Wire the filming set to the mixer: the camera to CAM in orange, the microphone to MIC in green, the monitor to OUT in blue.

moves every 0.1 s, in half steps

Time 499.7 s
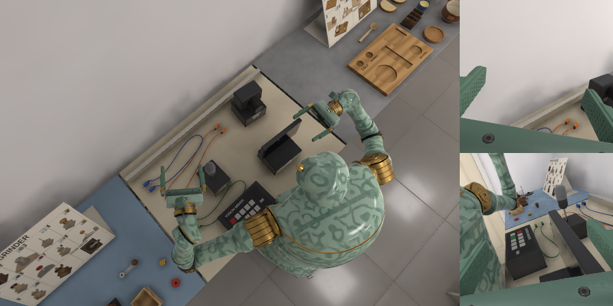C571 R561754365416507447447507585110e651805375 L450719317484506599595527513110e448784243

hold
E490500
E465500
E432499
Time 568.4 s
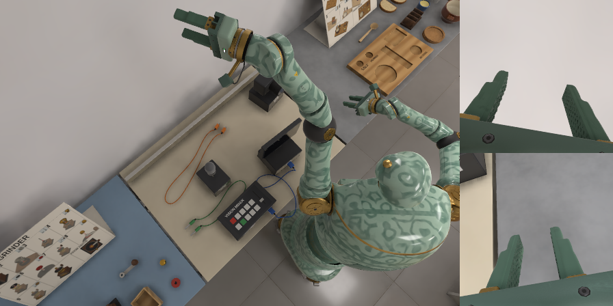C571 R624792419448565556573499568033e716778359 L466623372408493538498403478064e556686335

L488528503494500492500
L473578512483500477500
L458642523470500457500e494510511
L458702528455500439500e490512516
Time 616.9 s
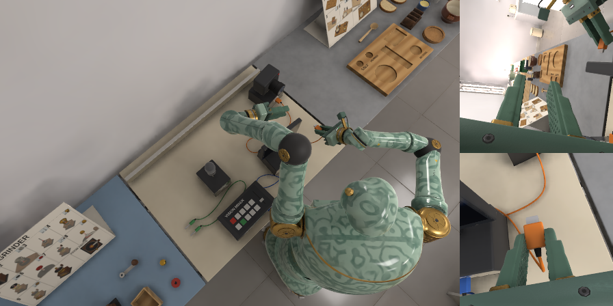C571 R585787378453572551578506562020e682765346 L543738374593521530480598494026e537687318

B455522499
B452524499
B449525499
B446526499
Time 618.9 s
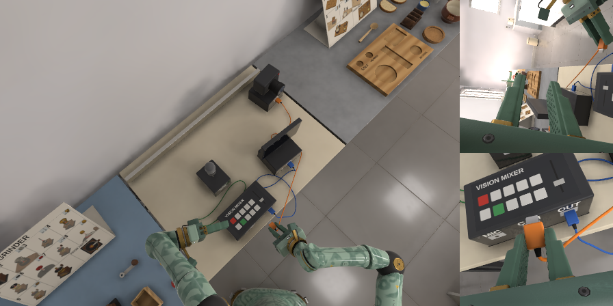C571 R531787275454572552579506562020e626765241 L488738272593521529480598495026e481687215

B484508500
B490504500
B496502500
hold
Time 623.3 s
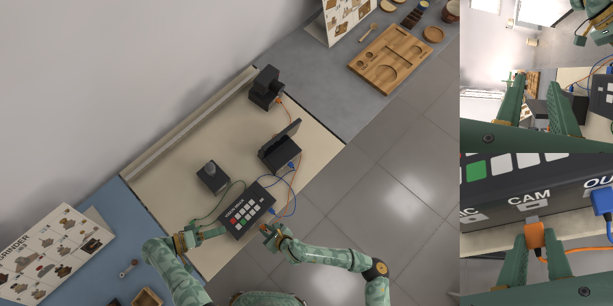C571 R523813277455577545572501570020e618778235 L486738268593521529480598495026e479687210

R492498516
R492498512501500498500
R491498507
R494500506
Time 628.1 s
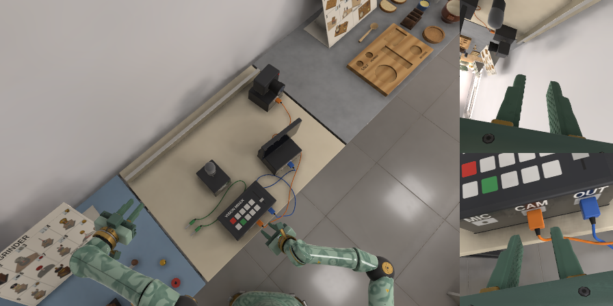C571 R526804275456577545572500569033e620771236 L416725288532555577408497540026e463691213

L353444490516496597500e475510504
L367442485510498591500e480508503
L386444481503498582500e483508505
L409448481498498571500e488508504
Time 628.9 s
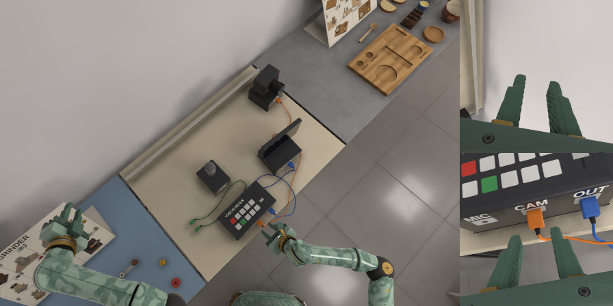C571 R526804275456577545572500569033e620772236 L376706282475556579454421541026e455695214

hold
R501498498
hold
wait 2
L499498497
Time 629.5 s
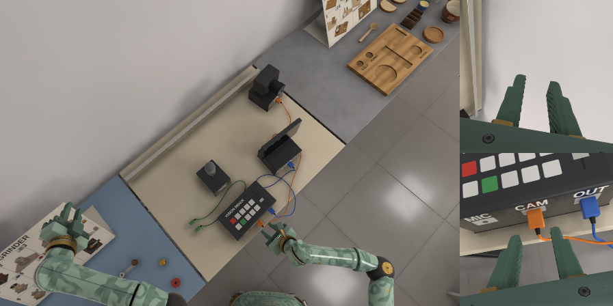C571 R526804275456577545572500569033e620771236 L375706282474555579455421541026e455695214

hold
L499500497
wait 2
L501498498
hold
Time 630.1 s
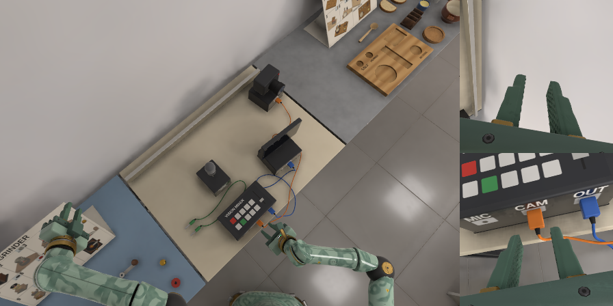C571 R526804275456577545572500569033e620772236 L375706282474555579455421541026e455695214

L499494497501500503500
L494488494502500505500
L491480490502500505500
L486472486504500508500e494502500
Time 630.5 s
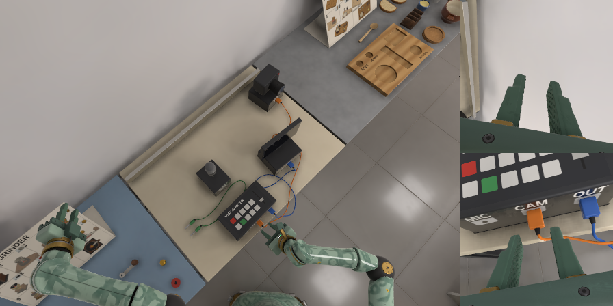C571 R526804275456577545572500569033e620772236 L374703281472553580457418539026e454694213

L482462485504498512500e495504502
L483454483505498515500e495504502
L481448481507498517500e494504500
L482442479508498520500e492500499
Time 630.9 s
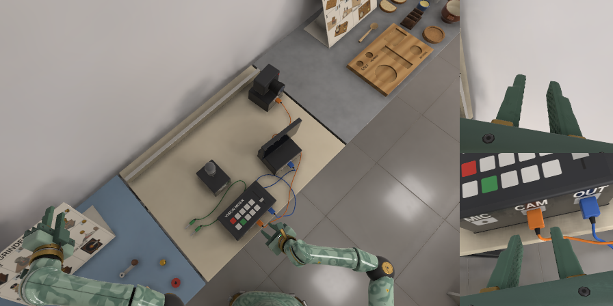C571 R526804275456577545572500569033e620772236 L369693277465546582467413536026e453695214

L483434477507500524500e492502499
L486428478505502527500e492506499
L494424481504502531500e491506501
L502422484503504533500e493506502
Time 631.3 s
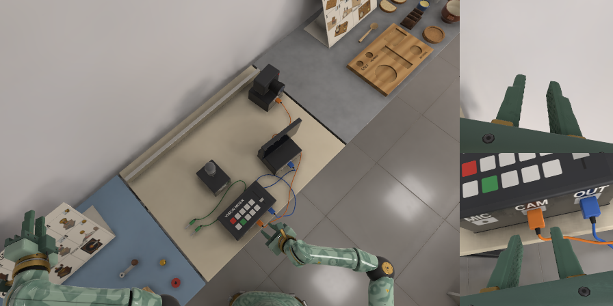C571 R526804275456577545572500569033e620772236 L367679273458537583484407533026e450696213

L509422486500506536500e491504501
L518424491497506539500e491504501
L525430500494508540500e491506501
L536438513489512543500e490506503
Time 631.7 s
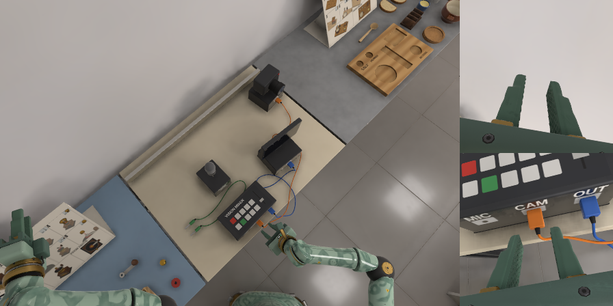C571 R526804275456577545572500569033e620772236 L371663271454527584512408537026e448697213

L543448522485514543500e492506504
L548464527481516542500e492508504
L550484539475516542500e492510504
L550500545471518541500e492510504
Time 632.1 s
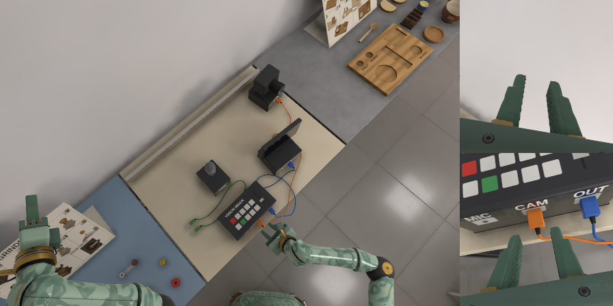C571 R526804275456577545572500569033e620772236 L382656279455527585548427549026e446698213

L540510537470518536500e489508500
L521510518475514534500e485508501
L503502497480512533500e480508495
L496496486482512532500e479504488
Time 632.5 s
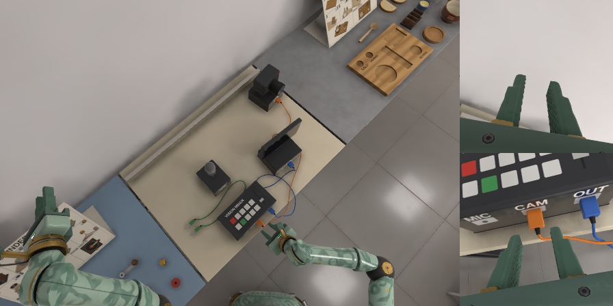C571 R526804275456577545572500569033e620772236 L386657283456532584567449555026e443700213

L493496483482510532500e477504488
L494502487480510531500e476508489
L499508496480514531500e475508493
L509506505483516530500e479510495
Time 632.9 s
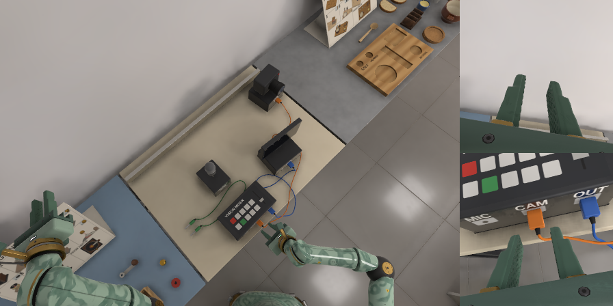C571 R526804275456577545572500569033e620771236 L385658281455534583582479553026e439701211

L525502519485518531500e486508497
L542498536487522529500e492508499
L557504550490526528500e492510506
L564516559491530526500e490514509
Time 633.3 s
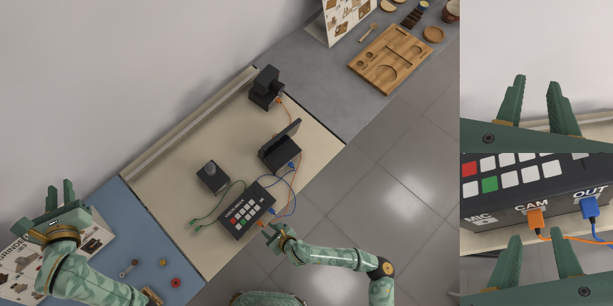C571 R526804275456577545572500569033e620771236 L395659290461533586592504540026e436703211

L570530565488530523500e495514509
L573542570488530517500e496512511
L574552573490528511500e497514514
L571560576491526507500e499516515
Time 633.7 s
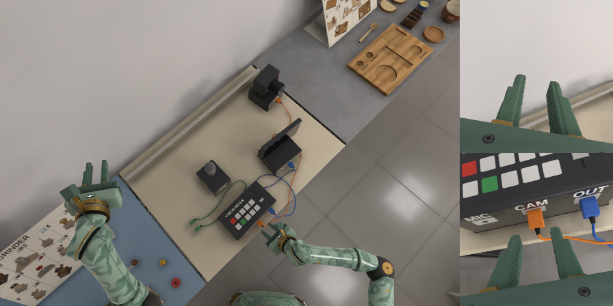C571 R526804275456577545572500569033e620771236 L410670306475537590596518519026e435707214

L566568577492524504500e499516515
L560574570492522497500e499516515
L550580562491520495500e501516515
L542580555492516493500e499516515
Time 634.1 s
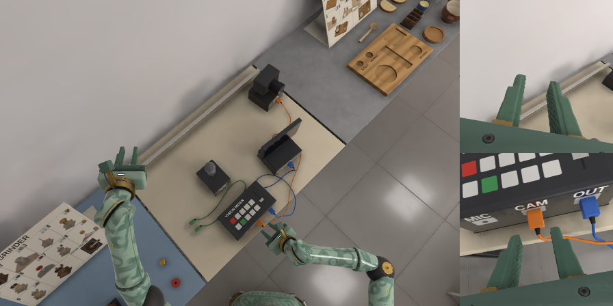C571 R526804275456577545572500569033e620771236 L421687321489543589598518504026e435710217

L536580549493512491500e498518512
L528580542493510491500e497516509
L520578535493508491500e497514509
L513572528493506489500e497514508
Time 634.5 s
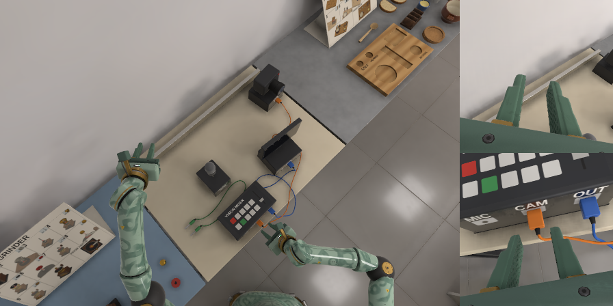C571 R526804275456577545572500569033e620771236 L426705330498549587599511496026e435714220

L508566524493504489500e500514506
L504560518494502492500e497512508
L501554515496500492500e496510505
L496548511496500492500e497510503
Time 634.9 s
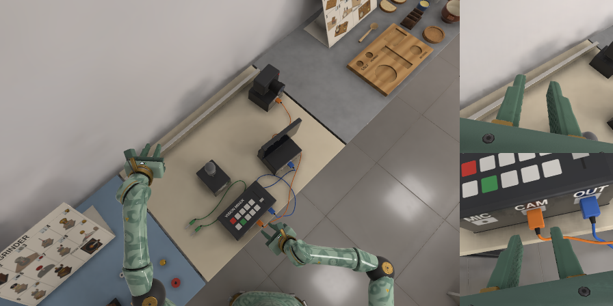C571 R526804275456577545572500569033e620772236 L427719335502552585600504495026e434716221

L495540507496500494500e499506504
L496532505496498494500e501506504
L497524503e499504502
L497518501499498497500
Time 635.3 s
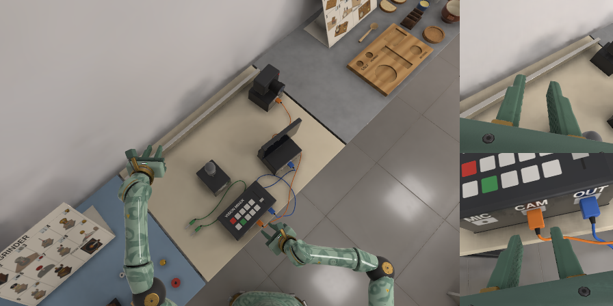C571 R526804275456577545572500569033e620772236 L426726336503554584600501496026e434718222

L498510499
hold
L501498498
hold
hold
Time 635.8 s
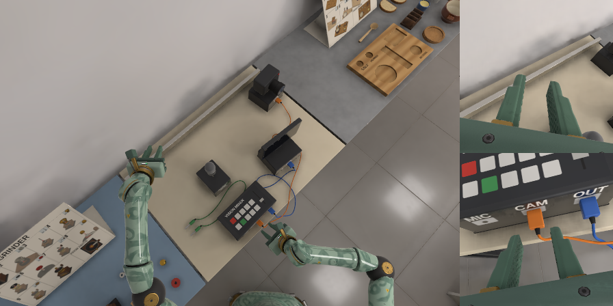C571 R526804275456577545572500569033e620772236 L426726336503555584600500497026e434718222

L517542487494500500510
L535586472488500498500e449526471
L540600465488500498500e444538472
L542594466492500499500e454540475
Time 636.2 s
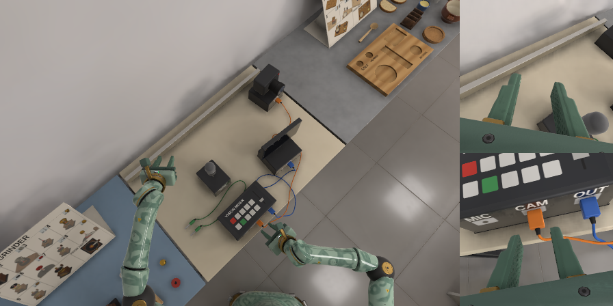C571 R526804275456577545572500569033e620771236 L433744331503560580600499497036e425722217

L546594467495500502500e462542482
L546592467495500502500e471538487
L546590465e476530485
L547592464e481522487
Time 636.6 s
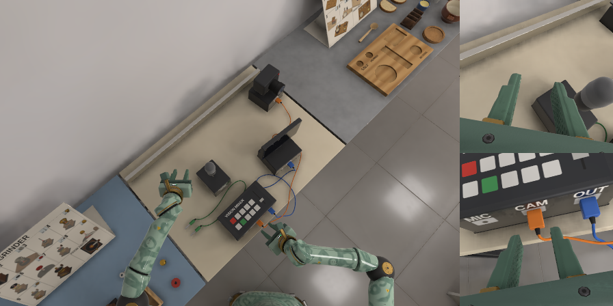C571 R526804275456577545572500569033e620771236 L443765324502562578600500497036e418730213

L549592462497502501500e484530492
L553586464499502502500e489538502
L559584472502502501500
L567576485506502500500
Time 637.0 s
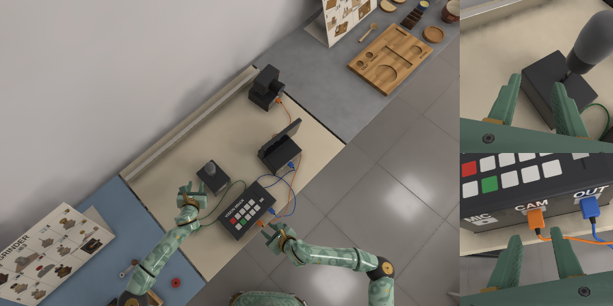C571 R526804275456577545572500569033e620771236 L455784318502562579600501496036e416737213

L576564508511500498500
L577550527516500497500
L549528524511500498500
L516506508
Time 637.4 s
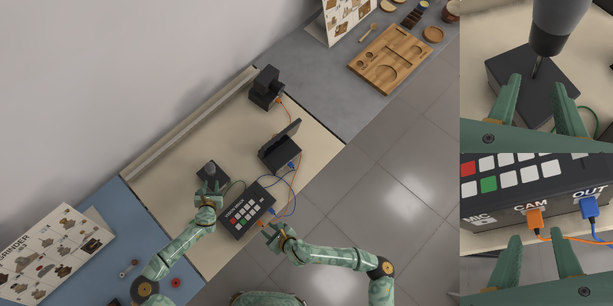C571 R526804275456577545572501569033e620771236 L468793322503555584600500496036e422743222

hold
hold
hold
hold
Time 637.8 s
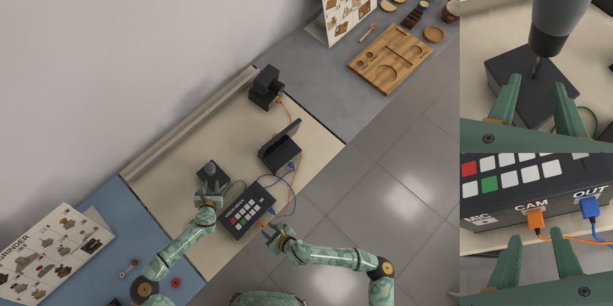C571 R526804275456577545572500569033e620771236 L468793322503555584600500496036e422743222

L498498499
L496498501
hold
hold
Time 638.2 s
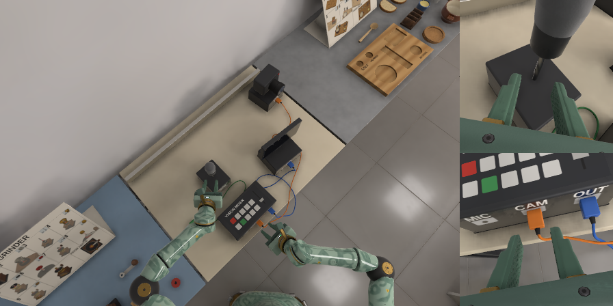C571 R526804275456577545572500569033e620771236 L468793322503555584600500496036e422743222

hold
L502518530
L505536559
L507536553
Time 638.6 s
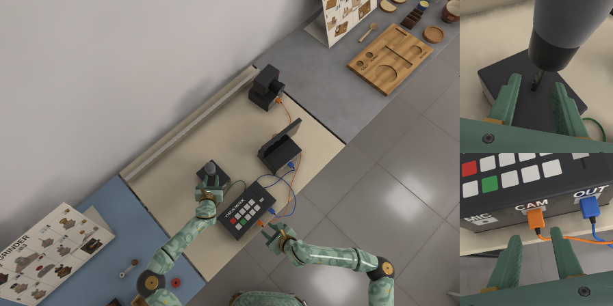C571 R526804275456577545572500569033e620771236 L468798331503555584600500496036e426745226

L503522533
L500510519
L502506513
L502504507
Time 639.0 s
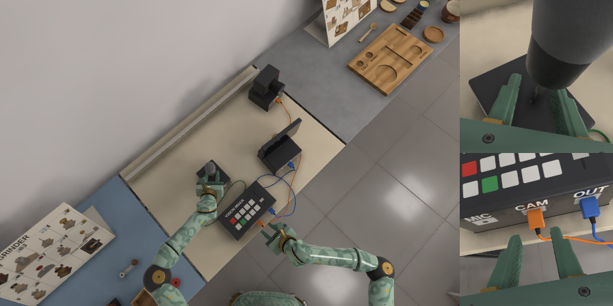C571 R526804275456577545572500569033e620771236 L468801335503555584600500496036e431748230

hold
hold
L498498499500500500464
hold
hold
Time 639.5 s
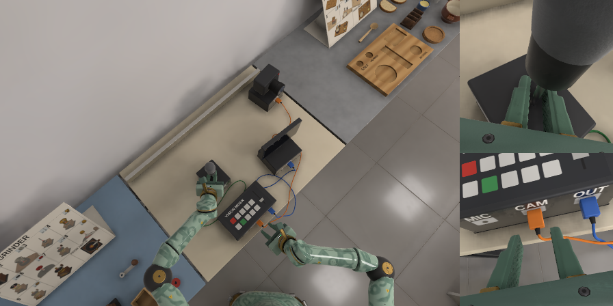C571 R526804275456577545572500569033e620771236 L469801335503555584600500496007e431748230

hold
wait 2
L494498504
L488498511
L478498520
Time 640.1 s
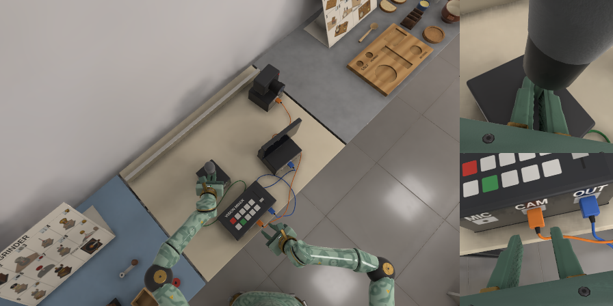C571 R526803275456577545572500569033e620771236 L468801336504555583600500496008e431747230

L471500528
L471500528
L472498526
L471498528
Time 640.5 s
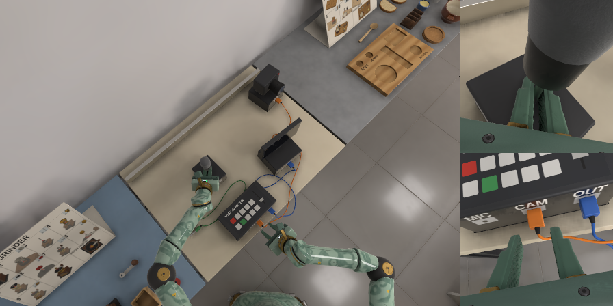C571 R526804275456577545572500569033e620771236 L463801342503555583600500496008e434748232

L469498527
L472498526
L472498526
L472498526
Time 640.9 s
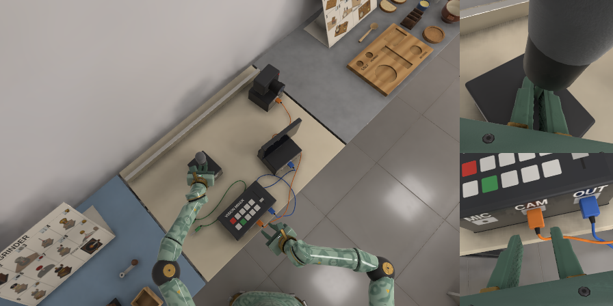C571 R526804275456577545572500569033e620771236 L458801347503555583600500496008e437748234

L472498526e513514507
L472498526e510526508
L472496524503500499500e510524508
L479496516
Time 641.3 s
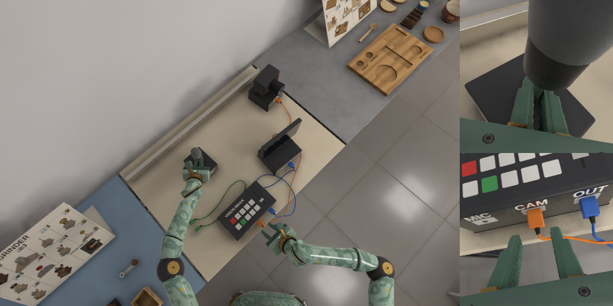C571 R526804275456577545572500569033e620772236 L453801351503555583600500496008e440751236

hold
hold
hold
L497498501503500499528
L499496497
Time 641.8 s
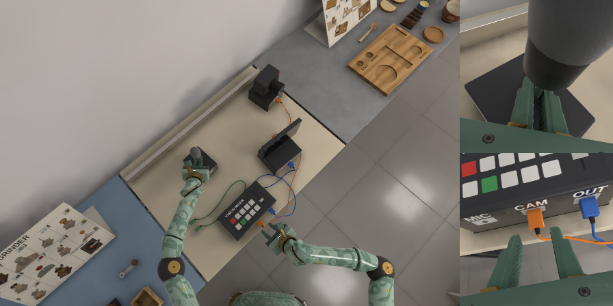C571 R526804275456577545572500569033e620771236 L453801352503555583600500496010e440752237

L499484485
L500474470
L500468464
L500468464
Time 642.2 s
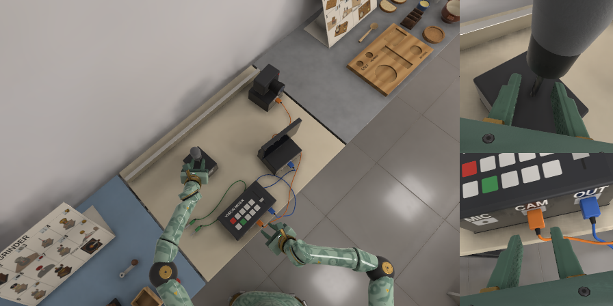C571 R526804275456577545572500569033e620772236 L452796347503554584600500496036e434748232

L500470464
L499472466
L499482478
hold
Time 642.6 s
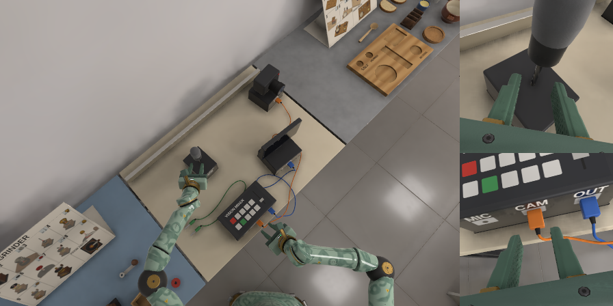C571 R526804275456577545572500569033e620772236 L452791340503554584600500496036e428744227

L502498501
hold
hold
hold
L501498498
